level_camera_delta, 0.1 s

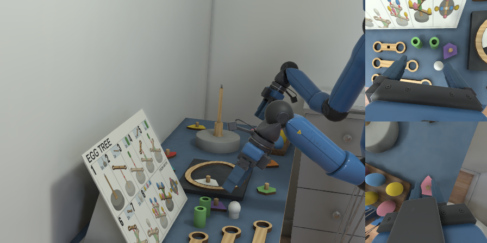R 356 614 2218, -49 86 -14, -27 1 96, 28. L 166 573 1370, -47 88 -4, 34 23 91, 94. Base. Camera 686, 1 28 96, 100 -5 0

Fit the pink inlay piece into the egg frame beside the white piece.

R500515501501500500500 L500500500 B500500500
